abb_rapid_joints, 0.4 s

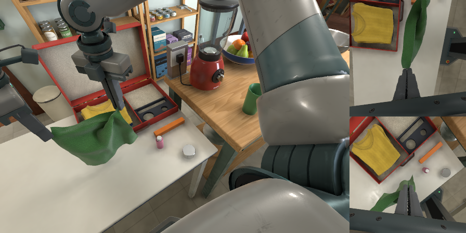R joints 123 26 -113 116 114 -72 129, 505 -88 274, 0 0 -100, -76 -65 0, 3. L joints 116 32 -104 117 109 -81 6, 504 115 275, 0 0 -100, -97 -26 0, 1. Torso joints 703. Base. Camera 121 -43 625, 54 -36 -76, -55 -83 0
T_ROB_R: MoveAbsJ [122.8,26.3,-112.6,115.6,114.2,-72.4,129.3], vmax, fine, tool0;
T_ROB_R: g_MoveTo 3.1;
T_ROB_L: MoveAbsJ [115.9,32.1,-103.7,117.2,109.4,-80.7,6.2], vmax, fine, tool0;
T_ROB_L: g_MoveTo 1.4;
Set_torso [703.4];
Set_base [0.0,0.0,0.0];

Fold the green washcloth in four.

T_ROB_R: MoveAbsJ [119.3,25.3,-113.1,111.5,111.5,-72.4,118.9], vmax, fine, tool0;
T_ROB_R: g_MoveTo 2.4;
T_ROB_L: MoveAbsJ [113.1,31.6,-104.9,113.5,106.7,-80.2,3.1], vmax, fine, tool0;
T_ROB_L: g_MoveTo 1.8;
